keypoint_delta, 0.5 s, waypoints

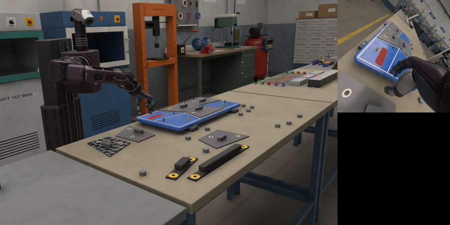R -122 378 1422, 0 100 1, 80 0 60, 33, tips 13 17 105, 20 62 105, 5 63 106, -9 34 55, -18 33 50. Base. Camera 468, -1 26 97, 100 3 0

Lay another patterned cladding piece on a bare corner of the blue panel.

R466518455506500486492500513t500499500i500501500m500500500r500500500l500500500 B500500500
